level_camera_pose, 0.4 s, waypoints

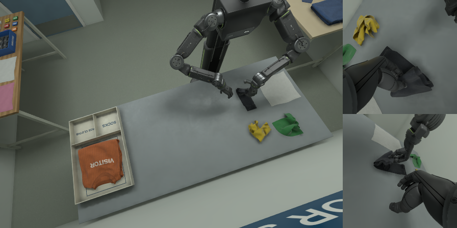R 342 1086 566, 0 100 0, 96 0 -30, 46, tips 13 11 104, 18 69 106, 3 68 105, -10 69 102, -23 71 92. L 520 1130 596, -7 85 51, -12 -52 85, 8, tips 13 -28 105, 18 -49 106, 3 -48 106, -10 -42 102, -24 -44 92. Base. Camera 1187, -6 93 35, 100 7 0
R586772391500600500596500470046t500500500i500500500m500500500r500500500l500500500 L630783399493585551488448585008t500500500i500500500m500500500r500500500l500500500 B500500500

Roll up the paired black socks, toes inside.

Rl500500501 L631784395488576563485435575000t500495499i500502499m500501499r500501500
